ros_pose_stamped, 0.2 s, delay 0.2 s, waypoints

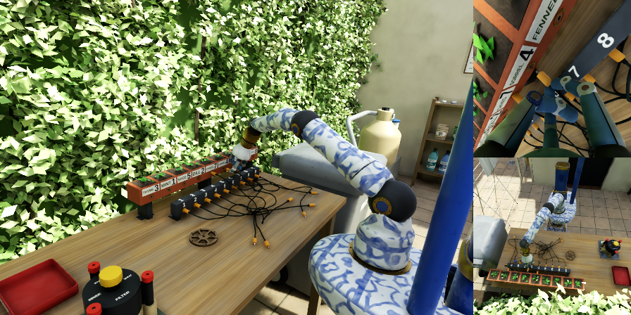R 753 -202 102, 44 5 -90, -89 -8 -44, 14, tips 0 29 102, 8 2 143, -7 -1 142. Base. Camera -41 803 602, 58 -75 -32, -78 -62 4
pose: {position: {x: 0.7533, y: -0.2018, z: 0.1025}, orientation: {x: -0.721, y: 0.655, z: -0.147, w: 0.170}}
gripper: {position: 0.0139}
thumb: {thumb_x: 0.0000, thumb_y: 0.0289, thumb_z: 0.1020}
index: {index_x: 0.0085, index_y: 0.0015, index_z: 0.1427}
middle: {middle_x: -0.0072, middle_y: -0.0006, middle_z: 0.1417}
base: {forward: 0.0000, left: 0.0000, turn_left: 0.000}

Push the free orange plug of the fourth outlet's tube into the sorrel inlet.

pose: {position: {x: 0.7602, y: -0.2027, z: 0.1040}, orientation: {x: -0.733, y: 0.644, z: -0.136, w: 0.169}}
gripper: {position: 0.0137}
thumb: {thumb_x: 0.0000, thumb_y: 0.0281, thumb_z: 0.1011}
index: {index_x: -0.0071, index_y: -0.0005, index_z: 0.1340}
middle: {middle_x: 0.0084, middle_y: -0.0012, middle_z: 0.1329}
base: {forward: 0.0000, left: 0.0001, turn_left: 0.000}
